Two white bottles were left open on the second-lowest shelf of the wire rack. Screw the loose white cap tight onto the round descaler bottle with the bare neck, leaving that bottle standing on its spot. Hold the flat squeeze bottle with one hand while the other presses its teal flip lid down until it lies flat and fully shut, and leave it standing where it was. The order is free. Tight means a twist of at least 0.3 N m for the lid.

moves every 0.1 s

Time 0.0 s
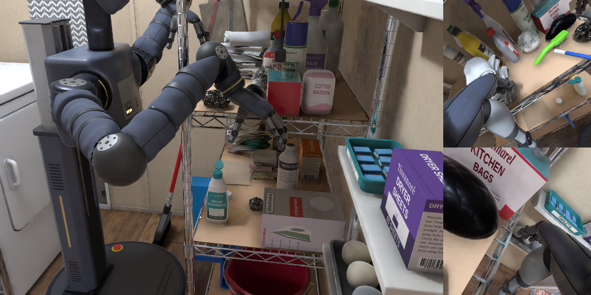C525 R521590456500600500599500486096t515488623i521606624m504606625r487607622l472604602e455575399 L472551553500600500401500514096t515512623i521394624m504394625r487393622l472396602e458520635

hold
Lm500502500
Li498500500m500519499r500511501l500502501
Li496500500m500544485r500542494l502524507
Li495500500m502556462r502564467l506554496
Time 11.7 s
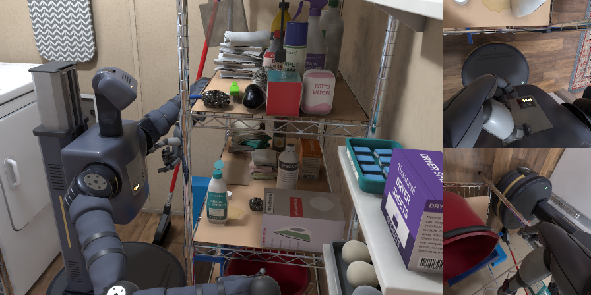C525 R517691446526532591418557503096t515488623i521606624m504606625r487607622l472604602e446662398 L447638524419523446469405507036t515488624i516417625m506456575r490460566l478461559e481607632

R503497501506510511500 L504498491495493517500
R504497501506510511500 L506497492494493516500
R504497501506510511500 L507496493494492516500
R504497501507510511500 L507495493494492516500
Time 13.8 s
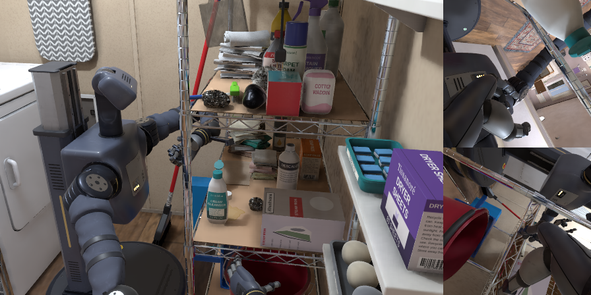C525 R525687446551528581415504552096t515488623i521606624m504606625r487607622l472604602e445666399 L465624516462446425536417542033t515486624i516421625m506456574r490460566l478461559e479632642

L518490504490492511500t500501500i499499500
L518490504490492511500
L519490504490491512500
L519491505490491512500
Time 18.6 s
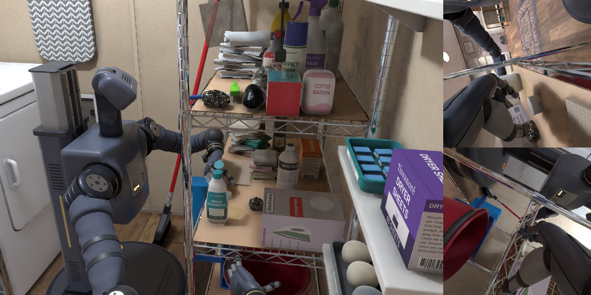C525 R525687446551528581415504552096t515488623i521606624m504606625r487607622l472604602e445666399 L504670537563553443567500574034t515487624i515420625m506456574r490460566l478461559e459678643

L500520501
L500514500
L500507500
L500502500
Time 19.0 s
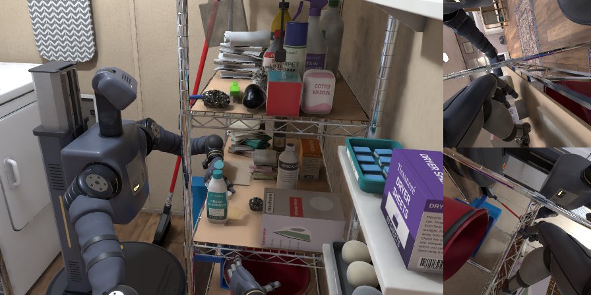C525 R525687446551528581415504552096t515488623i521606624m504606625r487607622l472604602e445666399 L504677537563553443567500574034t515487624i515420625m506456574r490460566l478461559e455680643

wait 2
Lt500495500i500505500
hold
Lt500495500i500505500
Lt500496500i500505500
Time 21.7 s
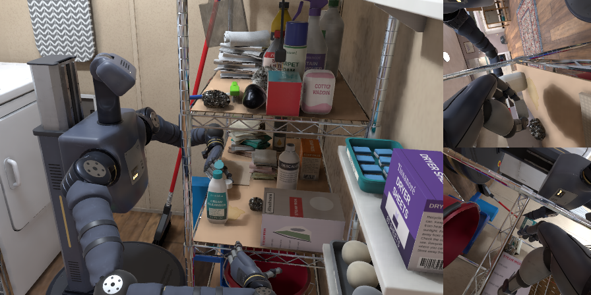C525 R525674446551528581415504552096t515488623i521606624m504606625r487607622l472604602e445654399 L504664537563553443567500574017t515476624i516432625m506455563r490459557l478458551e456668643

R500477500e500478500 L500477500e500478500
R500477500e500478500 L500477500e500478500
R500478500e500478500 L500478500e500478500
R500479500e500478500 L500479500e500478500
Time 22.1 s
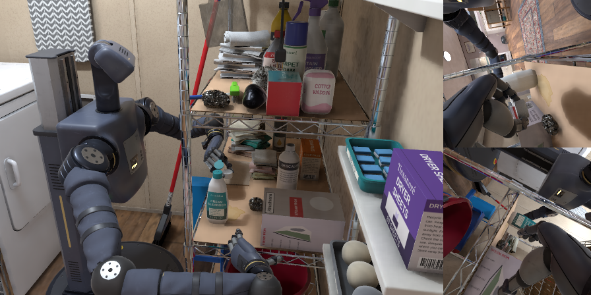C525 R525664446551528581415504552096t515488623i521606624m504606625r487607622l472604602e445644399 L504654537563553443567500574018t516476624i516432625m506455563r490458556l478458551e456658643

R500479500e500478500 L500479500e500478500
R500478500e500478500 L500478500e499479500
R500478500e500478500 L500478500e499478500
R500478500e500478500 L500478500e499477501
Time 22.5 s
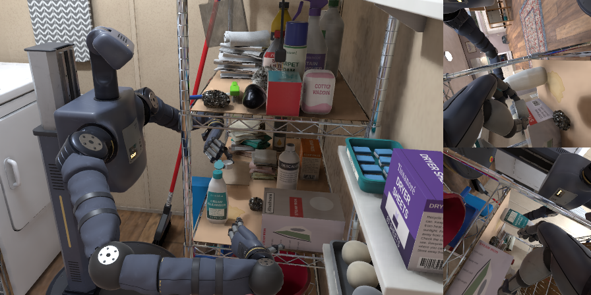C525 R525654446551528581415504553096t515488623i521606624m504606625r487607622l472604602e445635399 L504645537563553443567500574018t516476624i516432625m506455563r490458556l478458551e456649643

R500478500e500478500 L500478500e500477501
R500478500e500478500 L500478500e500478500
R500479500e500478500 L500479500e499479500
R500482500e500479501 L500482500e497480500
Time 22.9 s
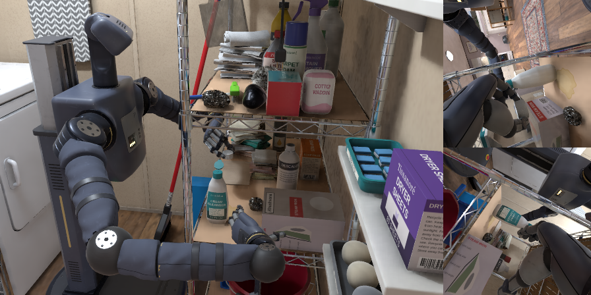C525 R525645446551528581415504552096t515488623i521606624m504606625r487607622l472604602e445625399 L504636537563553443567500574018t516476624i516432625m506455563r490458556l478458551e456639643

R500487500e500484501 L500487500e497484501
Re500492500 L500494500e498491501
Le499498501
hold
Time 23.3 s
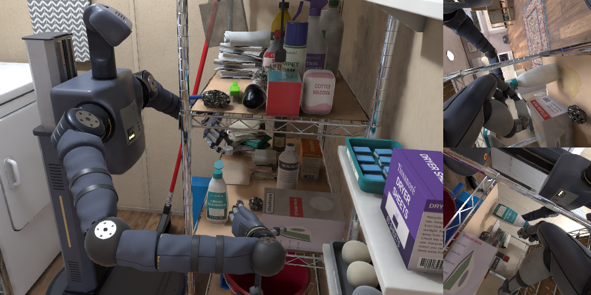C525 R525642445551528581415504553096t515488623i521606624m504606625r487607622l472604602e445621399 L504633537563553443567500574018t516476624i516432625m506455563r490458556l478458551e455635643

hold
L507501498500496501500
L516504496501491503500
R500499500 L525506493501487505500
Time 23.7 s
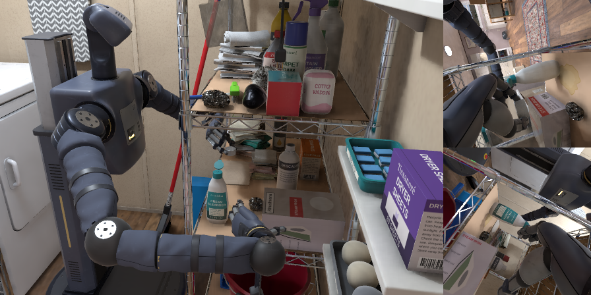C525 R525642446551528581415504552096t515488623i521606624m504606625r487607622l472604602e445621399 L507634536565555447563501578018t516476624i516432625m506455563r490458556l478458551e457636642

L530507492502485506500
L531505492502483506500
L530503493503482505500
L528502493503482504500
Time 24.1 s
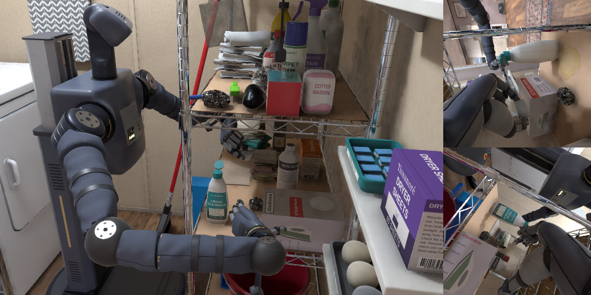C525 R525642446551528581415504553096t515488623i521606624m504606625r487607622l472604602e445621399 L521636534570562465542503591018t516476624i516432625m506455563r490458556l478458551e465639634

R500500502 L526500493503482503500
R504499512499502501500 L524499494503482502500
R508499525498504502500 L523497495502482502500
R512499539497507503500 L521496496502482501500
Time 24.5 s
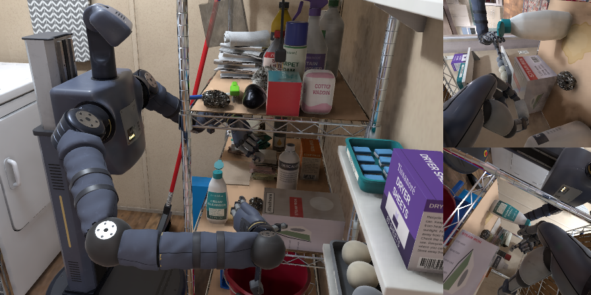C525 R527642451553529579416503555096t515488623i521606624m504606625r487607622l472604602e445621399 L532636532574566487517500599018t516476624i516432625m506455563r490458556l478458551e474642624

R515499548496509503500 L519496497502482499500
R515499552496510503500 L517495497502482498500
R514498553496510503500 L516495498502482498500
R513499554496510503500 L514494499502482497500
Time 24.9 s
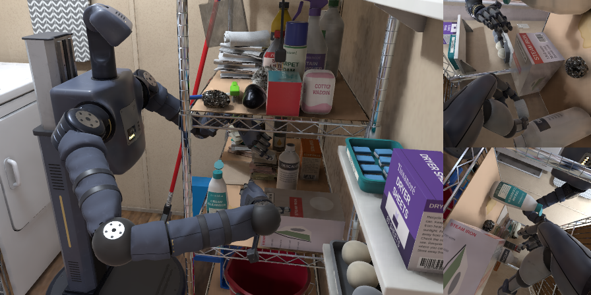C525 R533642472562537569425503566096t515488623i521606624m504606625r487607622l472604602e448623402 L540635532575565509490497600018t516476624i516432625m506455563r490458556l478458551e480644613

R512499555496511502500 L513494499502482496500
R511500555497512501500 L512493500501482496500
R510501555498512500500 L512493502501482496500
R509502555498511499500 L512493503501482495500
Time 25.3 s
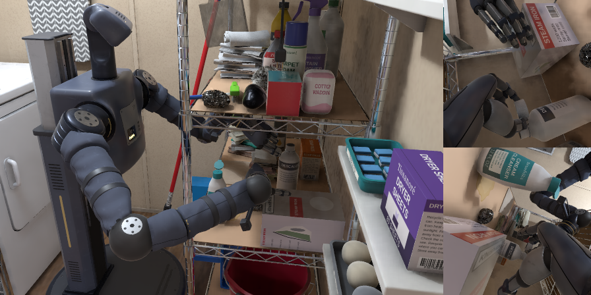C525 R538642495572541556437505577096t515488623i521606624m504606625r487607622l472604602e456623407 L545632533574561530464497593018t516476624i516432625m506455563r490458556l478458551e484645603

R509504555499511498500 L512492504501482495500
R510506555500511497500 L512492504501483495500
R510508555501510495500 L511491504501483495500
R512510553503509493500 L509493504501486496500
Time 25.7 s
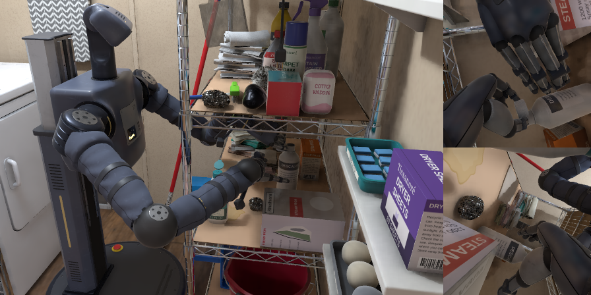C525 R542645518581538544450508586096t515488623i521606624m504606625r487607622l472604602e467622416 L550628536567555549441499581018t516476624i516432625m506455563r490458556l478458551e488644595

R513512550505508492500 L507494504501489497500
R512512542505507491500 L504497503
R509510531505505492500
R506506516503503495500
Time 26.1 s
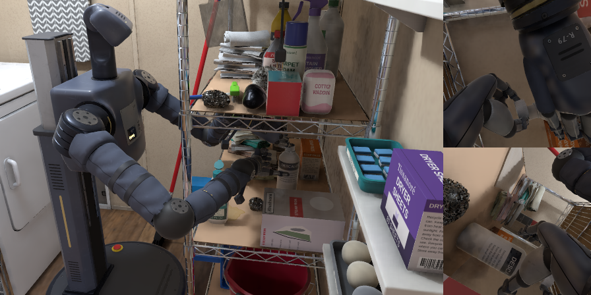C525 R547649534588527538459507591096t515488623i521606624m504606625r487607622l472604602e473629429 L552627537563553556433500575018t516476624i516432625m506455563r490458556l478458551e490643592

L500499499500500500500
hold
hold
R505503505500501500500t500504501i500496501m500496500r500496500l500497502 L503500503
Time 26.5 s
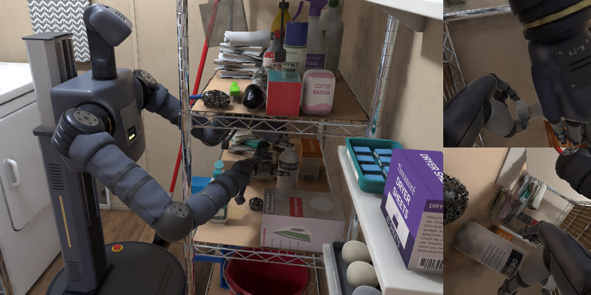C525 R548649537590524537460507592096t515488623i521606624m504606625r487607622l472604602e472631431 L552626537563553556433500575018t516476624i516432625m506455563r490458556l478458551e490642592

R511505509m500495500r500495500 L507500507
R516506512500502500500i500495501m500495500r500495500l500497502 L511500510
R519505512500502500500t500504500i500496500m500495500r500496500l500497502e512495517 L513500512
R516505509500502500500t500509502i500496501m500499500r500497500e511493514 L512499510
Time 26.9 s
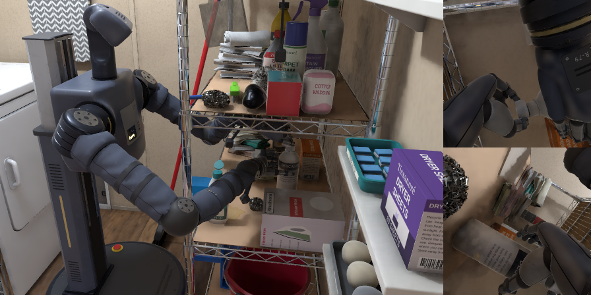C525 R554652541591524535463506593092t515493624i521600626m504601625r488601622l472601604e476631437 L556627541563553556433500575018t516476624i516432625m506455563r490458556l478458551e490642595

R512502505t500503500i500499500m500498500e508494509 L509499508
R506501502e504497505 L505499504
Re501499502
hold
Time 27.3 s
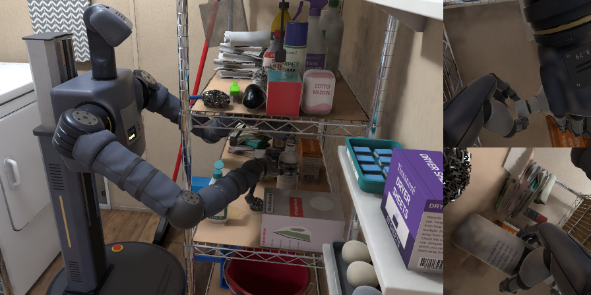C525 R558653543591524534464507593087t515496624i521598626m504599625r488599622l472599605e478629440 L558626543563553556433500575018t516476624i516432625m506455563r490458556l478458551e490641596

hold
Rt500505500i500496500m500496500r500496500l500499501
Rt500506500m500495500r500495500l500498501
Ri500496500m500495500r500495500l500497501
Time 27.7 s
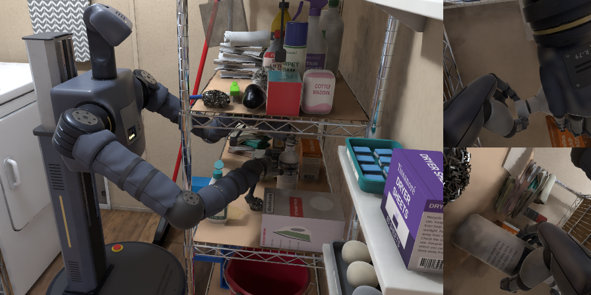C525 R558653543591524534464507593079t515501624i521595626m504595625r488595622l472597606e478629440 L558626543563553556433500575018t516476624i516432625m506455563r490458556l478458551e490641596

Rt500505500i500496500m500495500r500495500l500495502
Rt500506500i500496500m500495500r500495500l500495502
Ri500496500m500495500r500495500l500494502
Rt500505500i500496500m500495500r500495500l500495501
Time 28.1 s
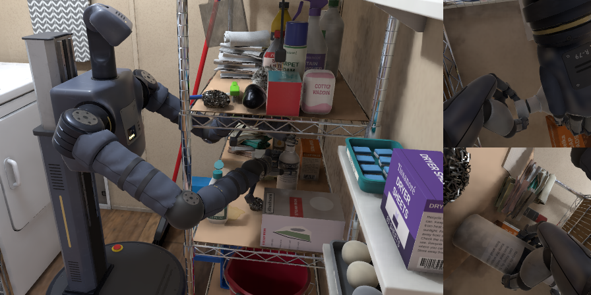C525 R558653543591524534464507593069t515506624i521591626m504590625r488589622l473588610e478629440 L558626543563553556433500575018t516476624i516432625m506455563r490458556l478458551e490641596

Rt500505500i500501500m500495500r500495500l500497500
R500500500m499500500r500495500
Rt500514500i500493501m500497500r500497500
Rt501529496i500484500m500493499r500497500l499503498
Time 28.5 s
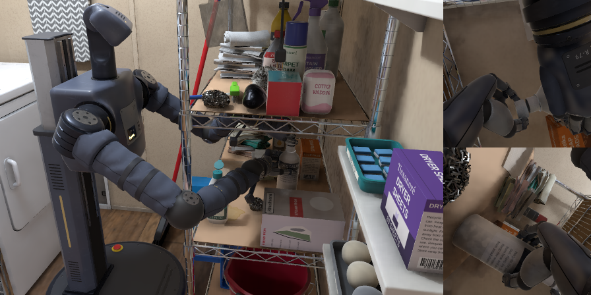C525 R558653543591524534464507593065t515509624i521589626m504588625r488587622l473583611e478629440 L558626543563553556433500575018t516476624i516432625m506455563r490458556l478458551e490641596

Rt503541491i500477499m501488499r500495500l499505499
Ri499479498r500494500
Rt503540490i499478498m500487498l499503499
Rm500486498l500502499
